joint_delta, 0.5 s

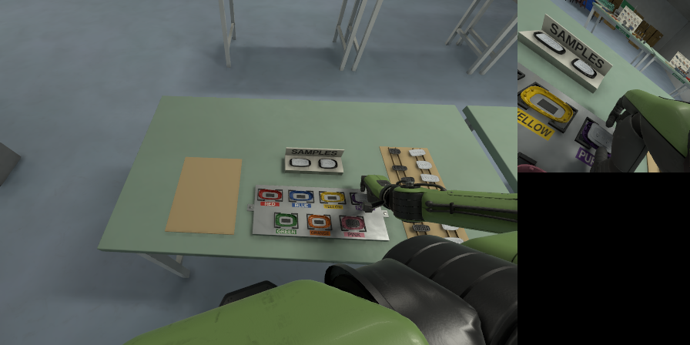R joints -52 81 117 -41 97, 324 -434 15, 0 -3 -100, 93 -36 1, 21, tips 17 22 106, 17 72 108, 7 43 71, -10 41 64. Torso joints 707. Base. Camera 116 -21 665, 52 -16 -84, -29 -96 0

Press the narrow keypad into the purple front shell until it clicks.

R485532512479533499t500502500i500498500m500500502r500499501
